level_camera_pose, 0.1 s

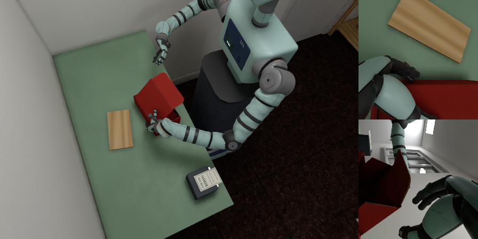R -51 1036 813, -50 44 -75, 46 -60 -66, 39, tips 12 14 104, 18 65 106, 4 64 105. L -68 1123 528, -14 42 90, 44 -78 44, 77, tips 13 5 104, 18 -84 106, 4 -84 105. Base. Camera 1225, 6 91 42, 100 -7 0
R487759453450544425546440434039t500500500i500500500m500500500 L483781382486542590544422544077t500500500i500500500m500500500 B500500500

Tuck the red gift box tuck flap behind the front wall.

R487759453449544426545440434039 L483781382486542590544422544075t499499500i500501500
